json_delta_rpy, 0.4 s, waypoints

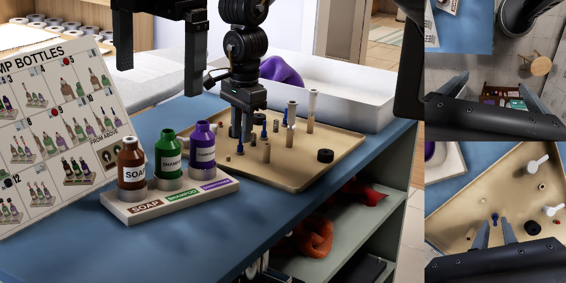R 480 -297 52, 0 0 -100, 81 -59 0, 26. L 389 359 405, 0 0 -100, -91 42 0, 110. Base. Camera 80 1046 650, 30 -86 -40, -94 -34 3

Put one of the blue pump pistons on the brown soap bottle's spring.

{"right": {"position": {"x": 0.3, "y": 0.1, "z": -0.2}, "grip": 0.16}, "left": {"position": {"x": 0.1, "y": 0.0, "z": 0.0}}}
